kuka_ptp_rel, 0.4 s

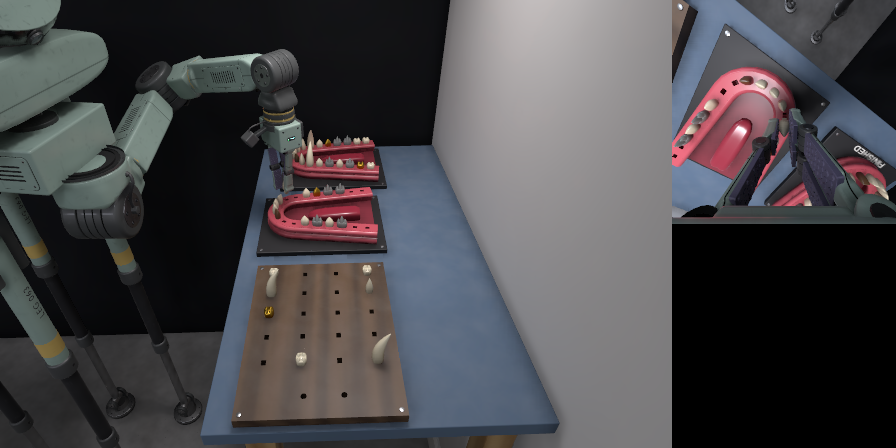R joints -98 107 64 120 62 102 106, 531 200 78, 0 0 -100, -70 71 0, 12. Torso joints 570. Camera 770 -622 584, -12 80 -59, 99 14 -1

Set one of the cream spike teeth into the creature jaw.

PTP_REL {A1 -0.23, A2 -1.41, A3 1.75, A4 1.73, A5 1.87, A6 -1.27, A7 -0.43}
GRIP(0.0)
